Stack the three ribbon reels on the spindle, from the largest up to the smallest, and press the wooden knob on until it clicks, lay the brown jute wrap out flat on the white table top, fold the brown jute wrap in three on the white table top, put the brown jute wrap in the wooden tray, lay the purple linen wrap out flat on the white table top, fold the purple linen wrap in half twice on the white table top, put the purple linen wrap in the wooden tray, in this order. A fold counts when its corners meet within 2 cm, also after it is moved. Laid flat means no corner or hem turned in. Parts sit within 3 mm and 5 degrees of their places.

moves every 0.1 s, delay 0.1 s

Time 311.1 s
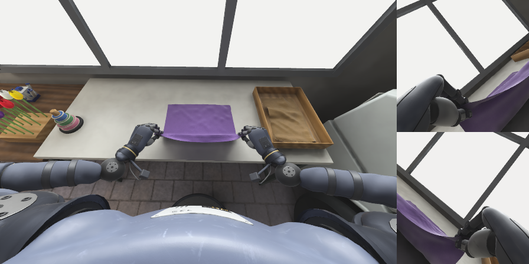C558 R548621325475575562471433569000t515542625i522552626m504550626r488545620l473549610e635569250 L458621328529574560467567434000t516462626i523450626m503450627r488453620l472451609e367567260 E503558

R500489509 L500489508495499502500
L500497502
hold
hold
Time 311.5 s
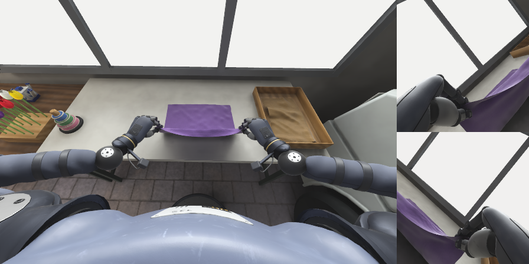C558 R548617328477579557471438573000t515542625i522552626m504550626r488545620l473549610e636565252 L458617331527579556466562429000t516462626i523450626m503450627r488453620l472451609e366564261 E503558

hold
hold
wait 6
Re500503497
Re500507493
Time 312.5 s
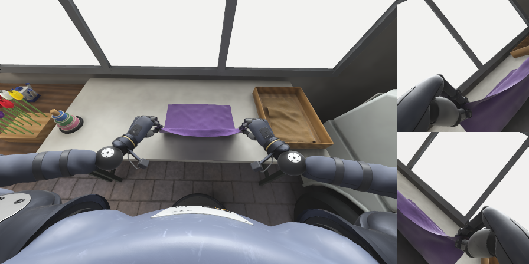C558 R548617328477578557471438573000t515542625i522552626m504550626r488545620l473549610e636566252 L458617331527579556466562429000t516462626i523450626m503450627r488453620l472451609e366564261 E503558

Re500510490
Re499510490
Re499510490
Re499510491
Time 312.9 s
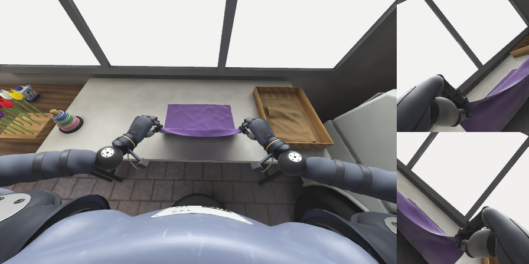C558 R548617328477579557471438573000t515542625i522552626m504550626r488545620l473549610e636569248 L458617331527579556466562429000t516462626i523450626m503450627r488453620l472451609e366564261 E503558

R500501500e498511491
Re498511490
Re497512489
Re497512489
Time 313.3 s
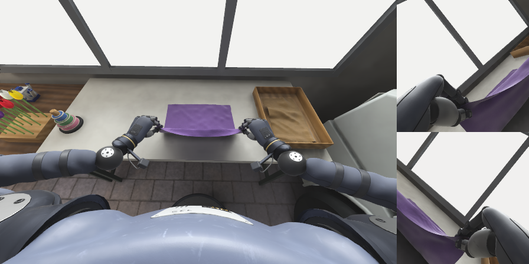C558 R548617328477579557471438573000t515542625i522552626m504550626r488545620l473549610e635574244 L458617331527579556466562429000t516462626i523450626m503450627r488453620l472451609e366564261 E503558

Re497512489
Re496513489
Re495514488
R500501505499500499500e494514494 L500501505499500501500
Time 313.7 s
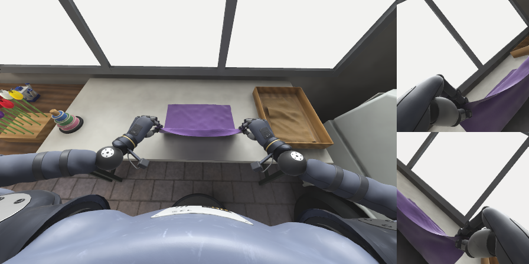C558 R548617328477579557471438573000t515542625i522552626m504550626r488545620l473549610e633579239 L458617331527579556466562429000t516462626i523450626m503450627r488453620l472451609e366564261 E503558

R500505519495500498500e494512512 L500505518496499502500e504501514
R500509535492500497500e492509531 L501509533492498503500
R500512548489500496500e490505545 L501512545489498505500
R499513553488501495500e487502551 L501514549488498506500
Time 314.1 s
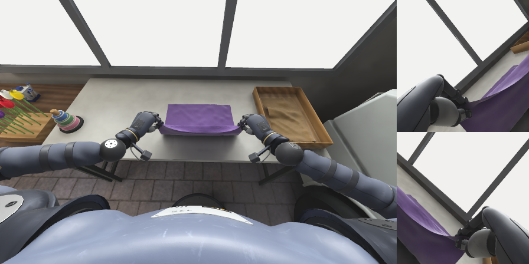C558 R549619336479583552469444577000t515542625i522552626m504550626r488545620l473549610e630585245 L458619339524583551466557425000t516462626i523450626m503450627r488453620l472451609e368564267 E503558

R499513552488501495500 L501513549488498505500
R499514550488500495500 L501514548488497505500i497512495
R499519549489500496500 L501519546489497505500
R500524548490500496500 L501525544490498504500
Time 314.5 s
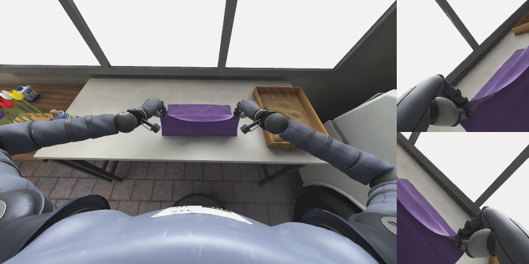C558 R548626358486592536466461586000t515542625i522552626m504551626r488545620l473549610e624585266 L458626359515592536464539415000t517461626i523449626m503450627r488453620l472451609e376565283 E503558

R500529545491499496500 L500529541491499503500
R500531541492499496500 L500531538492499504500e529498533
R500530535490500496500 L500530533490498505500
R501525530488501495500 L500525528487498505500
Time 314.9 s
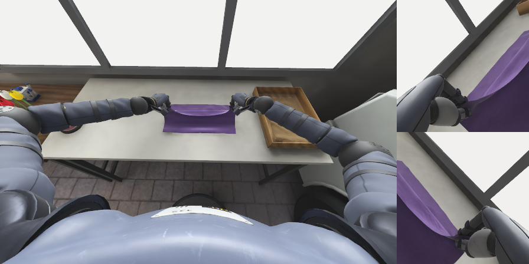C558 R548639378491597522463476590000t515542625i522552626m504551626r488545620l473549610e612585284 L459638377509597522464524410000t516461626i522448626m503450627r488453620l472451609e388565298 E503558

R502519524486502494500 L499519523485498506500
R501515518485503494500 L499514519485497506500e537487527
R500512515487502494500 L499511515487497505500e530499518
R501512513490501495500 L499511513489499504500
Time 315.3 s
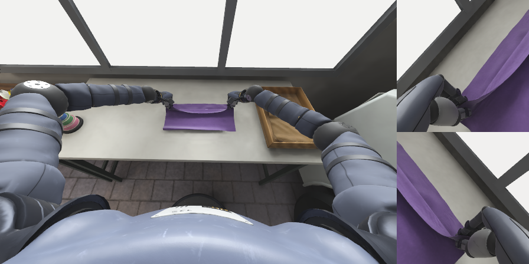C558 R549648388499600501464499593000t515542625i522552626m504551626r488545620l473549610e597582298 L458648387500600501466501406000t516460625i522447626m503450627r488453620l472451609e404559312 E503558

R501513514492501496500 L500513513491500503500
R501512513494501497500 L501513512494500502500
R501507507 L500508507
hold
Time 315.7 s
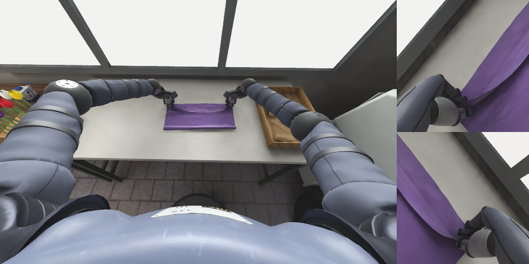C558 R549653394504599488466513593000t515542625i522552626m504551626r488545620l473549610e582581306 L458653393496599488467487407000t517460625i522447626m503450627r488453620l472451609e415563316 E503558

R501501499500500500500 L500499499
L500500499500500501500
hold
hold
